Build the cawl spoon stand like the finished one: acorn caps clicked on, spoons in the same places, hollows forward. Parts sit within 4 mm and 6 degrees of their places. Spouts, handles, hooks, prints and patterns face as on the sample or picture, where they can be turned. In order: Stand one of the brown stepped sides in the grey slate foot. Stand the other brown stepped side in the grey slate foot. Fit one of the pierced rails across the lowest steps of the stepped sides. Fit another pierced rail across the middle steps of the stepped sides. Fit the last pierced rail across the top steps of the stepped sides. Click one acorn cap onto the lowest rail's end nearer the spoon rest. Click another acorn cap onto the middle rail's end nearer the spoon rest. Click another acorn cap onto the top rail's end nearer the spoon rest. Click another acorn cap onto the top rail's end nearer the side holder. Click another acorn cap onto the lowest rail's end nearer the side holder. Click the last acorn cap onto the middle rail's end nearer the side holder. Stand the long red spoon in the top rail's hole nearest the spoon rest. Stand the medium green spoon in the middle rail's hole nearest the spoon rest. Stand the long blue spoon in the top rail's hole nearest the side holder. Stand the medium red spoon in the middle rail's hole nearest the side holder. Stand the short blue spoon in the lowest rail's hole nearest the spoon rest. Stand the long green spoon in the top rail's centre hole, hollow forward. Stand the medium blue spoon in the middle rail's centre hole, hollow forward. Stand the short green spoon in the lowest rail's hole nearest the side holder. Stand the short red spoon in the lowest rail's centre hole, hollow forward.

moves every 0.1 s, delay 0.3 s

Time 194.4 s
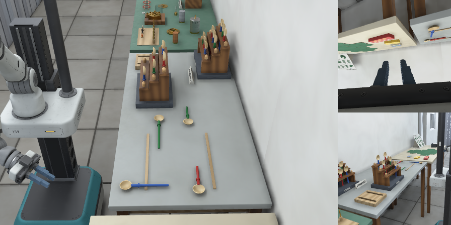C537 R403742472587540472531500595023e343641540

B525494647
R500499501 B525498647
B526502644
B525505641
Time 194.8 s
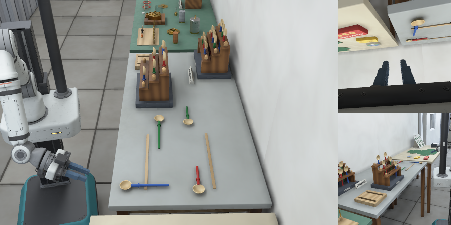C537 R434743481591540493507500600023e359641533

B526510635
B528514622
B528517610
R500500499 B526517601
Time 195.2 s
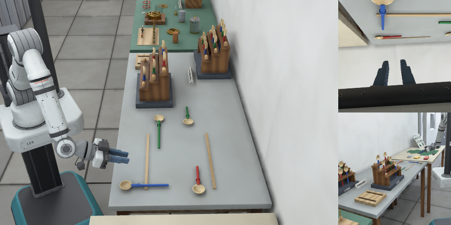C537 R468742506589540521477500597023e381641533

B525521591
R500500499 B525526579
R503502500500501500500 B524527575
R499500499 B522528573
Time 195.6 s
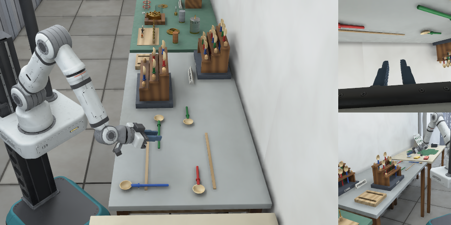C537 R494742538579540547449500586023e403641539

B523532564
B521533559
B518533555
B516536545
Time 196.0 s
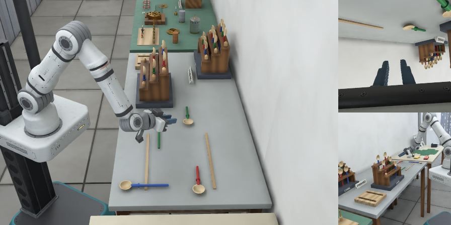C537 R510742568566540564430501572023e423641548

B513537538
B510538533
R499498499 B508540526
B506541519
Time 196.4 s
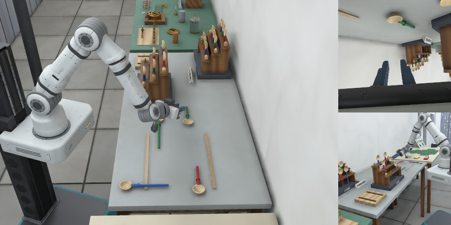C537 R516743587556540573421500561023e432641554

R500500499 B504542512
B501542504
hold
hold
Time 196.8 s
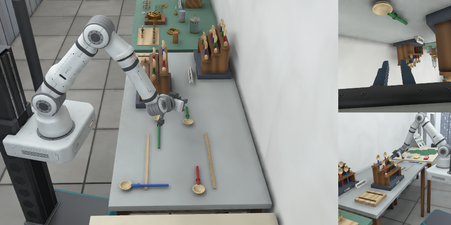C537 R518742599549540578415501553023e438641559

hold
hold
hold
hold
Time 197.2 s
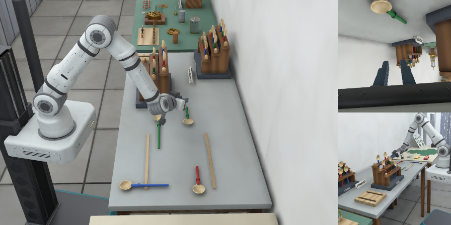C537 R519742600548540578415501552023e440641560

hold
hold
hold
R496502501497498502500 B500500500
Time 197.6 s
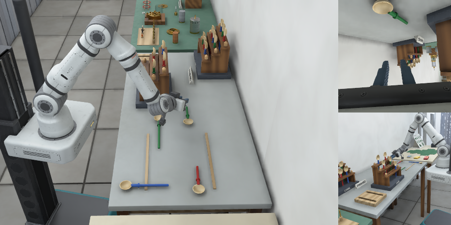C537 R519742599549540578415501553023e440641559

R493504502493496504500
R491507502489495506500
R484507508486493507507
R482506510485492508500
R485508507485492508500
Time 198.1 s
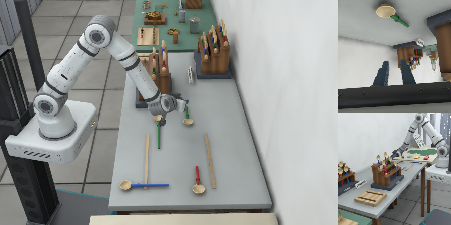C537 R520743597546545576414500552023e440640559

R485509503484493507500
R484508502484493506500
R485507501484493506500
R486508501484493506500
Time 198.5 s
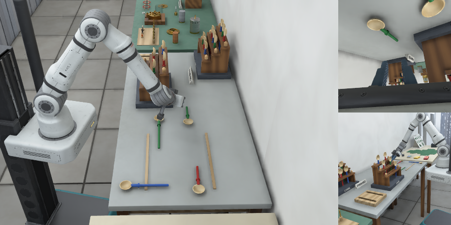C537 R512747601532565569409500542031e435637563

R486507501484493506500
R485506501483493505500
R486507500483493504500
R486507501483492504500
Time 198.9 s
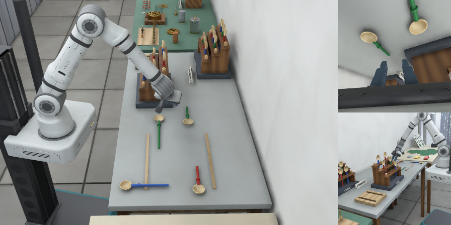C537 R506750602519582554405501532030e431634568

R486506500483492504500
R486505500483493504500
R487505500483493503500
R487506500483493502500
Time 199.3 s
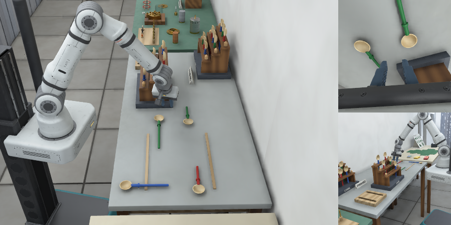C537 R499753603507595531402501520030e428633575

R487506500483493502500
R488506499483493502500
R491507498483493501500
R494510496484493500500
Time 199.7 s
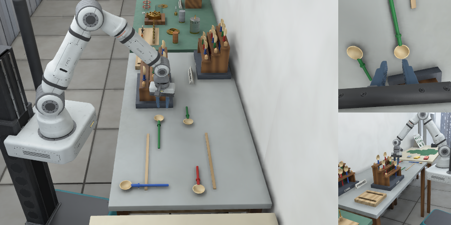C537 R494756603502599510401501511030e427633579

R497513495488495500500
R499514496493497500500
R500510497
hold
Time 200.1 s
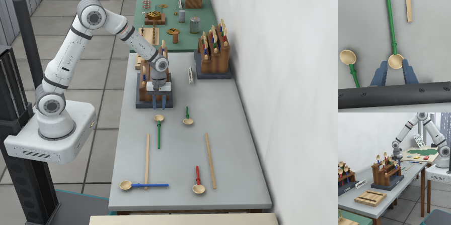C537 R490759602501599486400501500030e428635586

hold
hold
R500510498
R500520496
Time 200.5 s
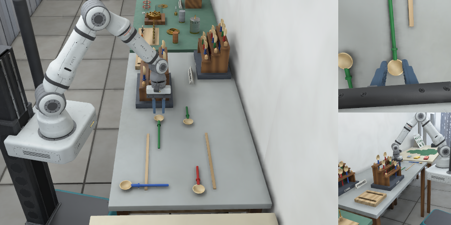C537 R490763601501598480400501498030e431637588

R500527494
R500527494
R500522495
R500516497
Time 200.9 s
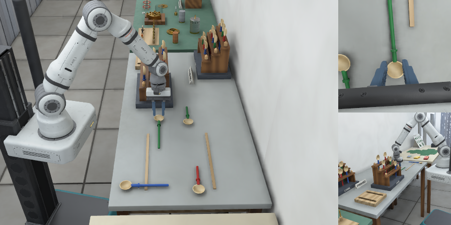C537 R490769600501598480400500498030e435640589

R500509498
hold
hold
R500499500500500500470
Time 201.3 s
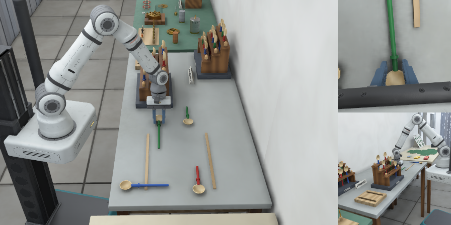C537 R490777598501598480400500498030e439644590

hold
hold
hold
hold
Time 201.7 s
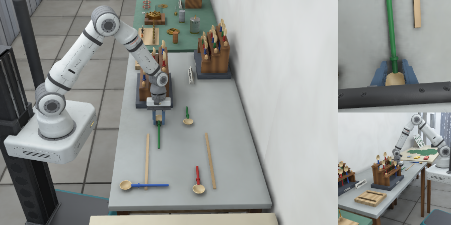C537 R490778598501598480400500498022e440644590

hold
R500498500
R500487500499501499500
R500474500498503497500
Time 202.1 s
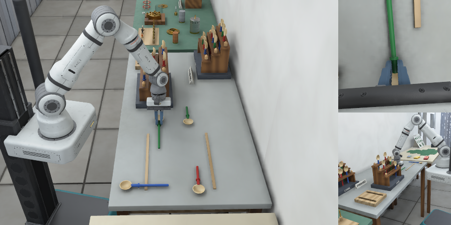C537 R490778598501598480400500498011e440644590

R500459500497507493500
R501449500496511490500
R501445500495513487500
R501446500496513486500
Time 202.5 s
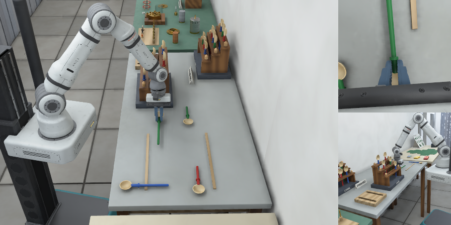C537 R490770598503597478400504501011e436641589

R500448502497512486500
R499449503498511485500
R498451505500511484500
R496452506501511484500
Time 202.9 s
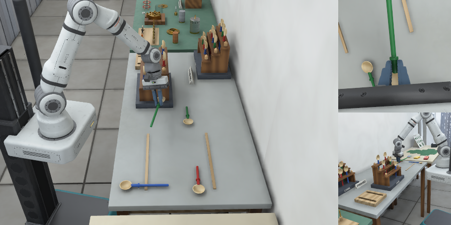C537 R491747598517594471405523519011e420630586

R495453508502511485500
R495454510503510484500
R493457512504509484500
R490459514505509484500
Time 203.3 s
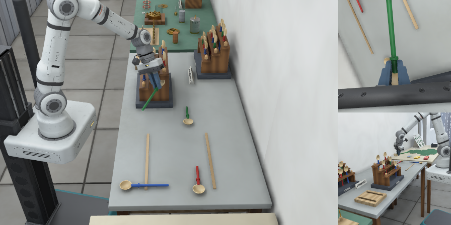C537 R489726600533588467417544534011e404624581

R488462518506509484500
R486466520507508484500
R483471523508507484500
R481475526509507485500
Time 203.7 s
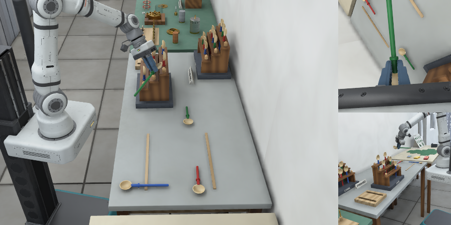C537 R485707606549581467435559548011e391620576

R481477528510506485500
R484478530511506485500
R488479530511506486500
R492478532512505486500
